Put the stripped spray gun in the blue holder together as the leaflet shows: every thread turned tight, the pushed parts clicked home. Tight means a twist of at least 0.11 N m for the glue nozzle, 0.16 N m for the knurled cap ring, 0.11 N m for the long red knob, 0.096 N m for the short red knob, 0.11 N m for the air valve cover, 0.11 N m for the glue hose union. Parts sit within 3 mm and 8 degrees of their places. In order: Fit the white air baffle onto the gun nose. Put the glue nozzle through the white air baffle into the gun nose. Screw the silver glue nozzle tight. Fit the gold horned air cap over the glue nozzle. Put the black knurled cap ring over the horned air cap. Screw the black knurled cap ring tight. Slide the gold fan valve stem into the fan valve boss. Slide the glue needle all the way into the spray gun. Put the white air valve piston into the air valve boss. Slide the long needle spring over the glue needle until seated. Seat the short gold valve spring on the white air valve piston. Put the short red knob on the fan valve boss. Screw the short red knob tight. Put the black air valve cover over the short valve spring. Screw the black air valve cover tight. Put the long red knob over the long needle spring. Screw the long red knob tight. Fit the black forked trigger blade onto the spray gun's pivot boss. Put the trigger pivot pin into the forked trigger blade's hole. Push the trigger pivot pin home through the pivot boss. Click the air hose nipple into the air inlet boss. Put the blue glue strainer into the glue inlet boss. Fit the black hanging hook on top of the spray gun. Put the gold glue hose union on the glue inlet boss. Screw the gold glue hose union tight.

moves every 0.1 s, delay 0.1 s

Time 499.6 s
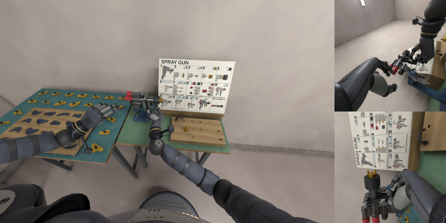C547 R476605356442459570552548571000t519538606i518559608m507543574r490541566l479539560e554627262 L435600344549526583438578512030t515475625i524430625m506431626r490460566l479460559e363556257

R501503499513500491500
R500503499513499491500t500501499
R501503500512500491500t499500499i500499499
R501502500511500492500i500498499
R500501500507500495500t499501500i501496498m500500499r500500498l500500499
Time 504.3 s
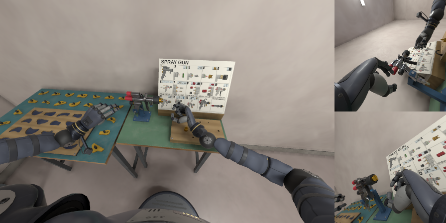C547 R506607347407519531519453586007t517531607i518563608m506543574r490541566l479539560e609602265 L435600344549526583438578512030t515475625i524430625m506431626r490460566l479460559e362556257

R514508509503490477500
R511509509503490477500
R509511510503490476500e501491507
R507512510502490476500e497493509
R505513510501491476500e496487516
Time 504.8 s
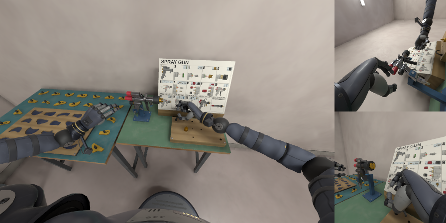C547 R513613351419557517480448583007t517531607i518563608m506543574r490541566l479539560e615590270 L435600344549526583438578512030t515475625i524430625m506431626r490460566l479461559e362556257

R503512511501491476500
R501513510501492475500
R499511508501493475500
R498510507501494475500
R497510506501494475500
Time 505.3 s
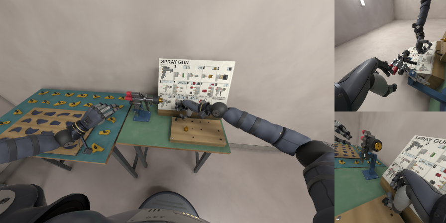C547 R516621356451587507446464576007t517531607i518563608m506543574r490541566l479539560e611582280 L435600344549526583438578512030t515475625i524430625m506431626r490460566l479460559e363556257

R496509504501494476500
R496508502500496478500
R498507501500498486500
R499506501
R500504500
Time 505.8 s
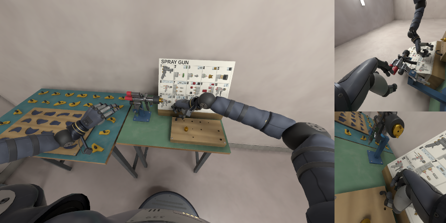C547 R516626358488599505430488571007t517531607i518563608m506543574r490541566l479539560e603575291 L435600344549526583438578512030t515475625i524430625m506431626r490460566l479461559e363556257

hold
hold
hold
R499503499500506500500
R500505499500513500500
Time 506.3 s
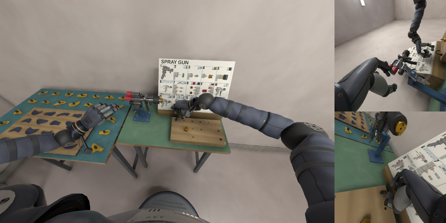C547 R516628358489599505430489571007t517531607i518563608m506543574r490541566l479539560e602576291 L435600344549526583438578512030t515475625i524430625m506431626r490460566l479461559e363556257

R499506499499516500500e497505500
R499506499499516500500e496507500
R499507499500514500500
R499509499500511500500
R499511500500507500500
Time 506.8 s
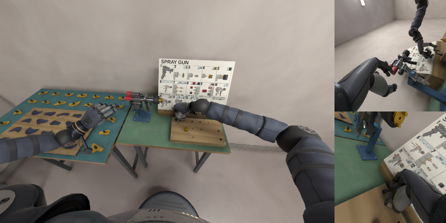C547 R515631357490599507453489588007t517531607i518563608m506543574r490541566l479539560e600581290 L435600344549526583438578512030t515475625i524430625m506431626r490460566l479460559e363556257

R499513501t500504500i500496500
R499511501t500505500i500495500
R499507500i501495500
R499503500i501495500
R500501500i501495500
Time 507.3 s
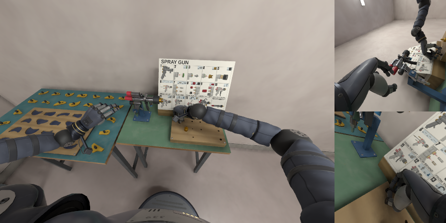C547 R515637357491599507457490590001t517535607i518559608m506543574r490541566l479539560e599584290 L435600344549526583438578512030t515475625i524430625m506431626r490460566l479460559e363556257

Rt500497500i500495500
Rt500498499i500499499
Rt500502498i500498498m500500499r500500499l500500499
Rt501505497i501496497m500500497r500500497l500500497
Rt501506497i501495497
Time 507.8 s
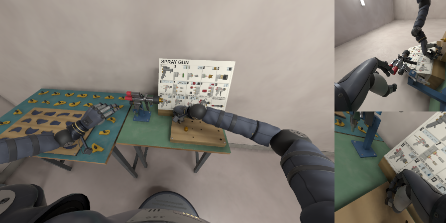C547 R515637358490599507457489590000t517534606i519554607m506543574r490541566l479539560e599584290 L435600344549526583438578512030t515475625i524430625m506431626r490460566l479460559e363556257

Rt501504498m500500497r500500497l501500497
Rt500505498i501494497m500500497r500500497l501501497
Rm500500497
R500498499m500500497r500500497l500500498
R500491499m500500497l500500498
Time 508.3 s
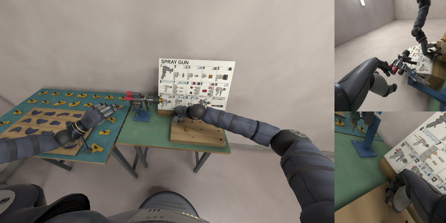C547 R515637358490599507457489590000t518536605i519554607m507544569r490541561l479540555e599584290 L435600344549526583438578512030t515475625i524430625m506431626r490460566l479460559e363556257

R500483500m500500497r500501497l500500498
R498473503498498499500
R495467507496495499500i501494497m500500497r500501498l500501498
R489461513495494499500e489471518
R484458517495495498500
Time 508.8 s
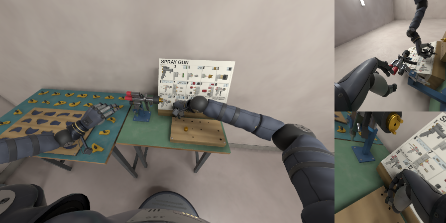C547 R513626359491600504454492588000t517536605i519553607m507544565r490541557l479540552e598578293 L435600344549526583438578512030t515475625i524430625m506431626r490460566l479460559e362556257

R479457516496496498500m500501499r499501499l500501499
R475458514497497499500
R473458510498498499500
R471458507498499498500
R469460502e469474513
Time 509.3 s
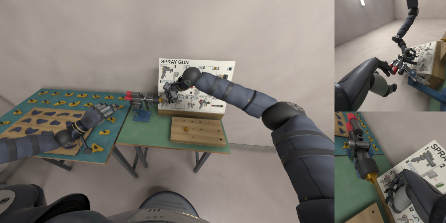C547 R500601367494600496447500585000t517536605i519553608m507545563r490542556l478542551e581561305 L435600344549526583438578512030t515475625i524430625m506431626r490460566l479460559e362556257

R467461498499500499500e470474510
R467463494500501499500e471475508
R467465490500502499500e470477506
R468469486500502498500e471479504
R469474484501503498500e473480502
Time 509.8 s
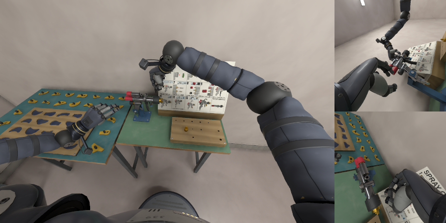C547 R484582365496600495448503586000t517536605i519553608m507545563r490542556l478542551e568550309 L435600344549526583438578512030t515475625i524430625m506431626r490460566l479460559e363556257

R472482483502505499500e477483501
R477491484503506499500e483481499
R485501488503506498500e489481498
R493511493502505498500e495486498
R497512497e498492499
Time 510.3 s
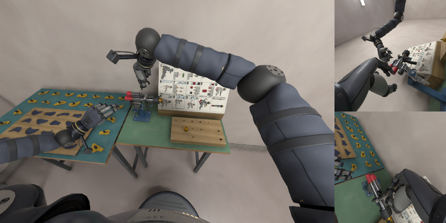C547 R470576357500600499457501590000t517536605i519553608m507545563r490542556l478542551e557539309 L435600344549526583438578512030t515475625i524430625m506431626r490460566l479460559e363556257

R500509500e502496499
R501505500
hold
R500500500
hold
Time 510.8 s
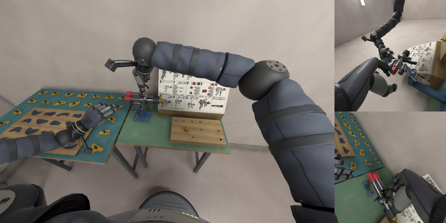C547 R470579356500600499458501591000t517536605i519553608m507545563r490542556l478542551e557538309 L435600344549526583438578512030t515475625i524430625m506431626r490460566l479460559e363556257

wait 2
R500500500503499500500
R499500500506498499500
R499501500506497498500
R499501499505496499500
R500501500504498500500
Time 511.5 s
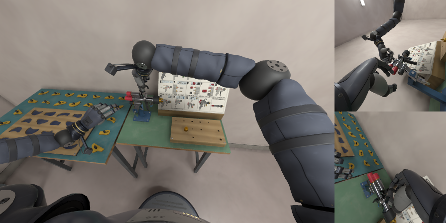C547 R470580357502600506455495589000t517536605i519553608m507545563r490542556l478542551e558538309 L435600344549526583438578512030t515475625i524430625m506431626r490460566l479460559e363556257

R501502500
R501503500
R500503500
R500503500
R500503500
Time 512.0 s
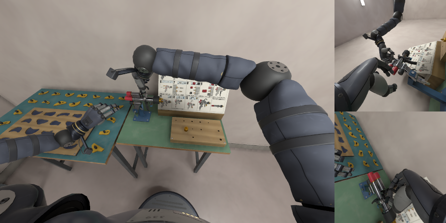C547 R470581357501600509454493589000t517536605i519553608m507545563r490542556l478542551e559538309 L435600344549526583438578512030t515475625i524430625m506431626r490460566l479460559e363556257

R500503500t501505499i502493496r500501500
R500502500
hold
hold
hold
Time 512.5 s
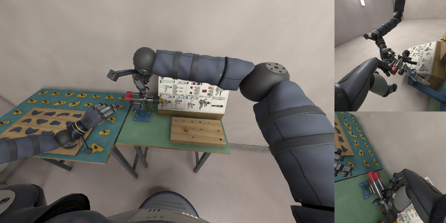C547 R470582357501600509454493589000t517536606i521553608m507545563r490543556l478542551e558539309 L435600344549526583438578512030t515475625i524430625m506431626r490460566l479460559e363556257

R500502499501500499500t502508497i500491494l500500501
R500504499501501498500t502510496i500490493
R500505499t502511495i501489492
R500505500i502489493l501500500
R501506500
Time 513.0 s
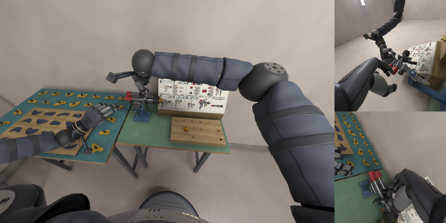C547 R470583357503599510455493589000t518535606i519553608m507545563r490543556l478542551e558539309 L435600344549526583438578512030t515475625i524430625m506431626r490460566l479460559e363556257

R500507500
R500509500
R500511500
R500512500
R500514500
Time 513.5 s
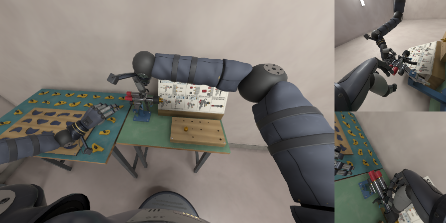C547 R469584357503599511455492589000t518535606i520553607m507545563r490543556l478542551e558540310 L435600344549526583438578512030t515475625i524430625m506431626r490460566l479461559e362556258

R500515500t501512495i501490495
R500517500
R500517501
R500519501
hold
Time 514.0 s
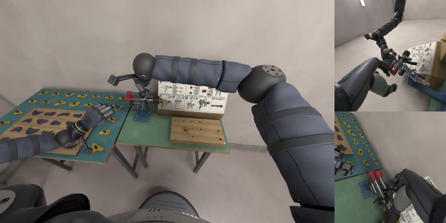C547 R469585358502599511455491589000t517536605i519553606m507545562r490543556l478542551e558541310 L434600344549526583438578513030t515475625i524430625m506431626r490460566l479460559e362556258

hold
hold
R500510501t501506498i501494498e499499500
R500502501t500500501i500499500
R500501501t500498500i500501500
Rt500496501i500503500m500501500
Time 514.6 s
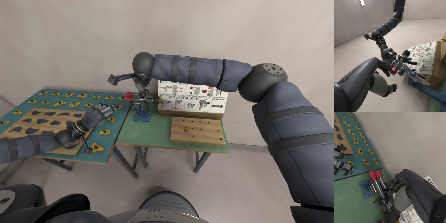C547 R470584357503599510455493589000t517536605i519553606m507545562r490543556l478542551e558539310 L435600344549526583438578512030t515475625i524430625m506431626r490460566l479460559e363556257

Rt500496501i499504500
R500499501t500500499i500501500
R500487500501499499500t499492501i498510500m500499503r500499502l500499502
R502475499503498498500t499489500i498513501m500499506r500498504l501497503
R509472495508492495500t499486501r501497504l501498505
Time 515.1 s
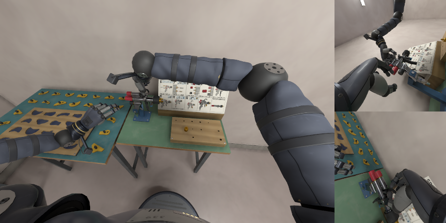C547 R470583357504599510454493589006t517531605i519558606m507546563r490543557l478541551e558538309 L435600344549526583438578512030t515475625i524430625m506431626r490460566l479460559e363556257

R519477492515486492500t500494501i499506501m500500506r500499505l500499503
R531489490518483492500t501501501m500499505r500500504l500500502e541486492
R541501488517482492500m500499505r500500504l500500502e552496490
R547511486517481492500t500503500r500500502e558507487
R548520485516480493500r500500502l501500502e562514482
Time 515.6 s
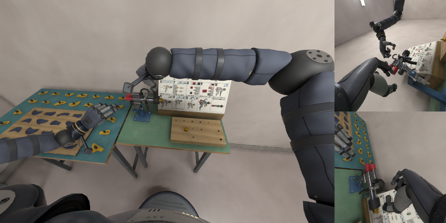C547 R482573354510592537432479571020t517522606i517570608m507544572r490541564l478539556e574531306 L435600344549526583438578512030t515475625i524430625m506431626r490460566l479460559e363556257

R547526485514480494500e561519477
R545531486513480494500l500500502e558524473
R542536487513480494500e552529470
R539539488513480494500l500500501e546529467
R536542490513479494500
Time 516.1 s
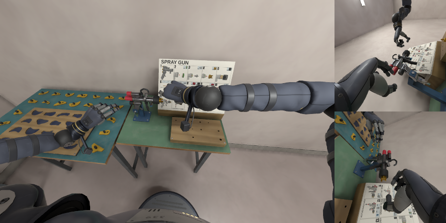C547 R507588347501577564409474533019t517523606i517570608m507544574r490541566l478539559e606543292 L435600344549526583438578512030t515475625i524430625m506431626r490460566l479461559e363556257

R532544491512478493500
R527544492512478492500
R522543494511478492500
R517540496510478492500
R512536497510480492500
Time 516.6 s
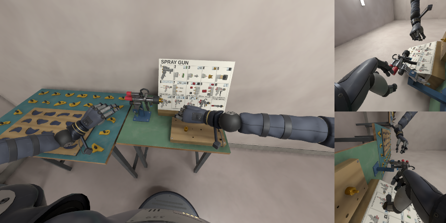C547 R522610342481561577402485488019t517523606i517570608m507544574r490541566l479539559e622556276 L435600344549526583438578512030t515475625i524430625m506431626r490460566l479460559e362556257

R507530498508483493500
R504524499506486494500
R501515500504492496500
R500510500
hold
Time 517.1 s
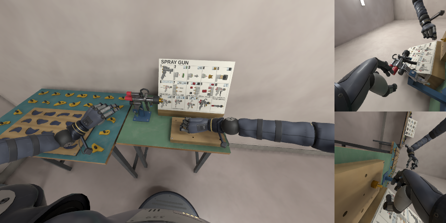C547 R526625341465553578409500459019t517523606i517570608m507544574r490541566l479539559e622560276 L435600344549526583438578512030t515475625i524430625m506431626r490460566l479460559e363556257

R500501500
hold
hold
hold
R500508500
R499517499
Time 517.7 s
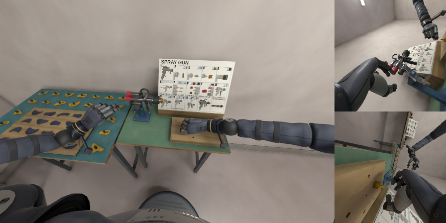C547 R526626341465553578409500459019t517523606i517570608m507544574r490541566l479539559e622561276 L435600344549526583438578512030t515475625i524430625m506431626r490460566l479460559e363556257

R499521499
R500520500t501504500i501496500
R500515500t501505500i501495500
R500508500i501495500
Ri500495500
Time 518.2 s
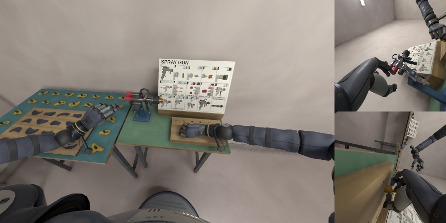C547 R525636341465553577409500459013t517527606i518566608m507544574r490541566l479539559e620569276 L435600344549526583438578512030t515475625i524430625m506431626r490460566l479460559e362556257

R500501500t500502500i500495500
Rt500502500i500495500
R500500500499500500500t500499500i500499500
Rt500501498i500498498m500500499r500500499l500500499
Rt501505498i501495497m500500497r500500497l501500497
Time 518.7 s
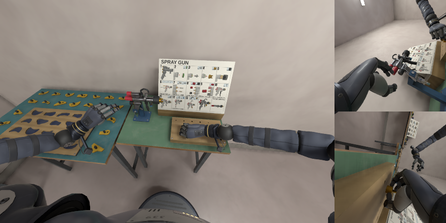C547 R525636341465553577409500459010t517528607i518562608m507544574r490541566l479539559e620569276 L435600344549526583438578512030t515475625i524430625m506431626r490460566l479460559e363556257

Rt501506498i501494497
Rm500500497r500500497l501501497
Rt500506498i501493498m500500497r500500497l501501498
Rm500500497l500500498
R501499500500500501500i501492497m500500497r500500497l500500498
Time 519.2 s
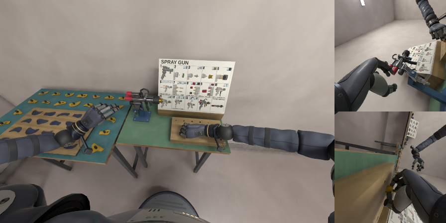C547 R525636341465554577409500459008t518530606i518562608m507544569r490541561l479540555e620569276 L435600344549526583438578512030t515475625i524430625m506431626r490460566l479460559e363556257

R501493500498500505500
R501487500496499510500m500500497r500501497l500501498
R501484497493498516500
R500483495490498521500m500500497r500501498l500501498
R500482493489498523500
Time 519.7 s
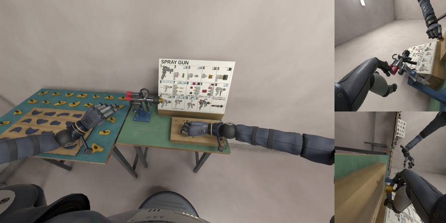C547 R525630340452552571413475459008t518530607i518562608m507544565r490541558l479541552e622573271 L435600344549526583438578512030t515475625i524430625m506431626r490460566l479460559e363556257

R499481492489498524500m500501498r499501498l500501499
R498480491489499524500
R497480489489500524500
R496481488489500524500
R495482488488500524500
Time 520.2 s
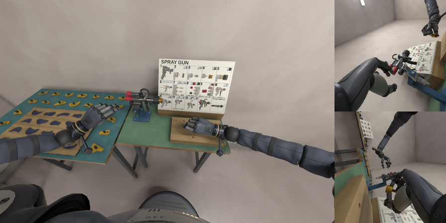C547 R523619334432540561432435466008t518530607i518562608m507545563r490542556l478542551e623580266 L435600344549526583438578512030t515475625i524430625m506431626r490460566l479460559e363556257

R494482488488500524500
R492482488488501524500
R491484489488501524500
R490485490488501523500
R489486492487501523500
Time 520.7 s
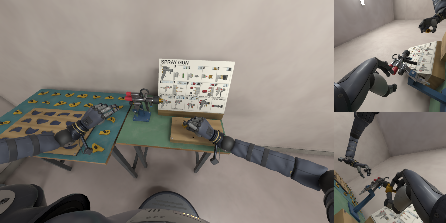C547 R519609328418519555468406486008t518530607i518562608m507545563r490542556l478542551e621590260 L435600344549526583438578512030t515475625i524430625m506431626r490460566l479460559e363556257

R488488493487502523500e488521496
R487490495486502522500
R486492497486502522500
R485493499486501522500
R484495500485501522500
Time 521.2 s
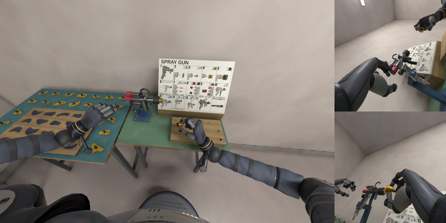C547 R512602325416497555511401512008t518530607i518562608m507545563r490542556l478542551e613602258 L435600344549526583438578512030t515475625i524430625m506431626r490460566l479460559e363556257

R483497503485501522500
R482499506485501521500
R481501510484500521500
R480504512484499521500
R479506515484499520500e464518504
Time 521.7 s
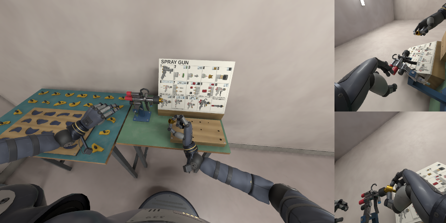C547 R502601329421480558548421538008t518530607i518562608m507545563r490542556l478542551e598617256 L435600344549526583438578512030t515475625i524430625m506431626r490460566l479460559e363556257

R479507518484498520500
R478508521484497521500
R478510523485496521500
R477510525486494521500
R477511527487493521500
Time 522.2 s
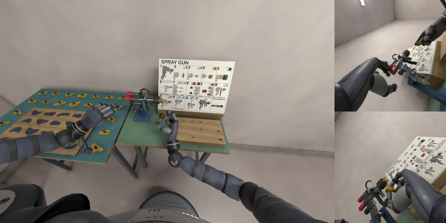C547 R491605340428467561569460560008t518530607i518562608m507545563r490542556l478542551e577625259 L435600344549526583438578512030t515475625i524430625m506431626r490460566l479460559e363556257

R478509527489492521500
R480507525492492521500
R482504521495493518500
R485500517497495514500e478493515
R490498512498497508500
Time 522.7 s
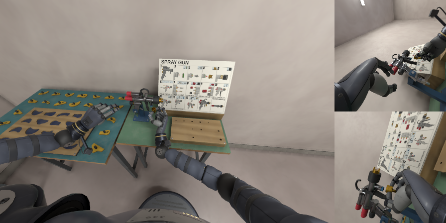C547 R480608354436449557568496573008t518530607i518562608m507545563r490542556l478542551e558625267 L435600344549526583438578512030t515475625i524430625m506431626r490460566l479460559e363556257

R494498507
R497499503
hold
R500499500
hold
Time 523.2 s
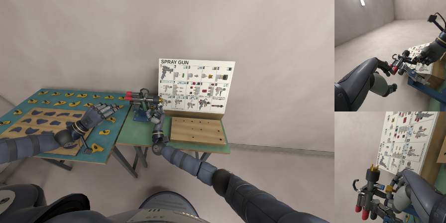C547 R477608357437447557567500574008t518530607i518562608m507545563r490542556l478542551e554623270 L435600344549526583438578512030t515475625i524430625m506431626r490460566l479460559e363556257

hold
hold
R501500499502500503500
R501499498504500505500e495496507
R500496498504500504500
R500494499e502495507
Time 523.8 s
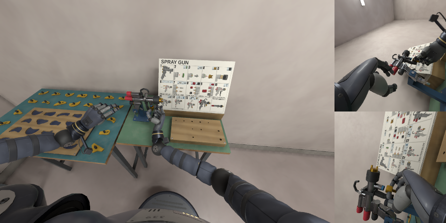C547 R478607356439442555567500574008t518530607i518562608m507545563r490542556l478542551e553622272 L435600344549526583438578512030t515475625i524430625m506431626r490460566l479461559e363556257

R500493500e504496507
R500494500e504496506
R500497500e503498504
R500498500e501499501
hold
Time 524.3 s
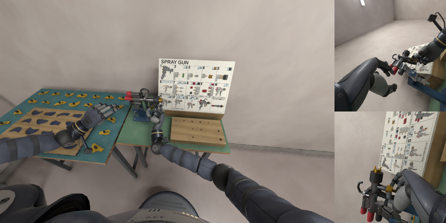C547 R477604356440442554567500574008t518530607i518562608m507545563r490542556l478542551e554620274 L435600344549526583438578512030t515475625i524430625m506431626r490460566l479461559e363555257

hold
hold
R500499500501500500500
Re501496506
R500497500501500501500
R501495500
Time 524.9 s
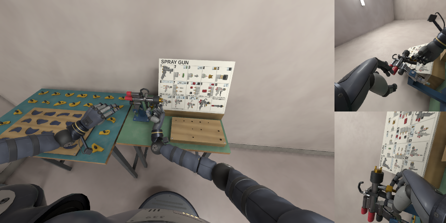C547 R477604356440441554567500574008t518530607i518562608m507545563r490542556l478542551e554619276 L435600344549526583438578512030t515475625i524430625m506431626r490460566l479460559e363556257

hold
R501498500
hold
hold
R500498500501500500500
R500496500502499500500
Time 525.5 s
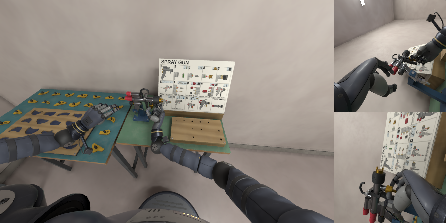C547 R478602356440440553567500574008t518530607i518562608m507545563r490542556l478542551e555619276 L435600344549526583438578512030t515475625i524430625m506431626r490460566l479461559e363556257

R501496500501493499500
R501497500499486498500
R501497500499483498500
R501497501499483497500
R501497501499483497500
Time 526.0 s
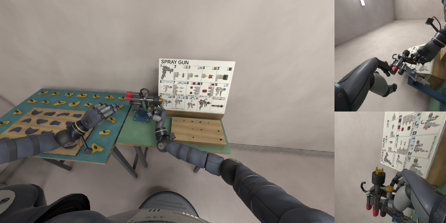C547 R477602355429442541551499586008t517530607i518562608m507545563r490542556l478542551e562617278 L435600344549526583438578512030t515475625i524430625m506431626r490460566l479460559e363556257

R501497501500482497500e523482515
R500497501500482497500
R501500500500500500500r500501500
Rt501504498 L502500502
hold
